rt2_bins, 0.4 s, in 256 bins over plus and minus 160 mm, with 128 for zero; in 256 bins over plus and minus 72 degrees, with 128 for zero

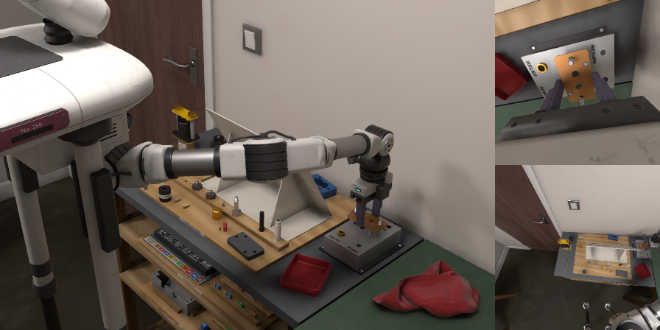R 776 -351 95, 0 0 -100, 100 -7 0, 54. Base. Camera -409 -1055 1018, 63 60 -50, 69 -72 0

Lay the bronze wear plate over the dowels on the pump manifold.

0 128 128 121 128 128 128 152 128 128 128
